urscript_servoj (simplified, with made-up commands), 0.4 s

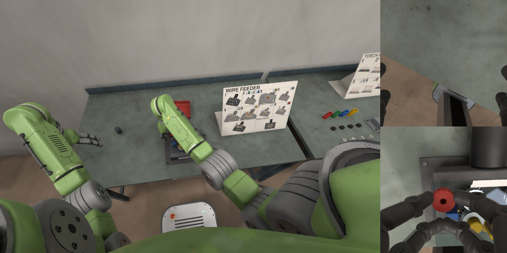R joints -31 -1 61 40 136 124 -102, 488 40 129, 1 -1 -100, -2 -100 1, 18, tips 18 -17 145, 18 17 145, -18 4 146, -18 -5 146. L joints 34 -20 83 50 119 149 -156, 418 423 219, 0 0 -100, 49 -87 0, 126, tips 18 74 147, 18 -74 147, -18 -74 147, -18 74 147. Torso joints 848. Base. Head -8 58. Camera 101 -8 830, 52 -8 -85, -14 -99 0
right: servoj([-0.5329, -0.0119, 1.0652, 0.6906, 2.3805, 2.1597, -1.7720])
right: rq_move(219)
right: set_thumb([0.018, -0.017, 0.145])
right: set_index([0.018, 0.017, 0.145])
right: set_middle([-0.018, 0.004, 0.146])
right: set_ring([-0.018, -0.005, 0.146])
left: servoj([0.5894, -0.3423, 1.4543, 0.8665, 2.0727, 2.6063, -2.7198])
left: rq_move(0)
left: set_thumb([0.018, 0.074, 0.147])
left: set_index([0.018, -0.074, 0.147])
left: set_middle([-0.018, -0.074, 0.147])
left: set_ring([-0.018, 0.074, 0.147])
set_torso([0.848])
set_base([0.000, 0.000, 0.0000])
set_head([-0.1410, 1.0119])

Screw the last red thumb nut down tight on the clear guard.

right: servoj([-0.5458, 0.0238, 0.9911, 0.7481, 2.3607, 2.1930, -1.3383])
right: rq_move(248)
right: set_thumb([0.018, 0.016, 0.125])
right: set_index([0.018, -0.029, 0.113])
right: set_middle([-0.018, -0.041, 0.105])
right: set_ring([-0.018, 0.039, 0.106])
left: servoj([0.5899, -0.3433, 1.4555, 0.8665, 2.0725, 2.6069, -2.7208])
set_base([0.000, 0.000, 0.0001])
set_head([-0.1431, 1.0093])
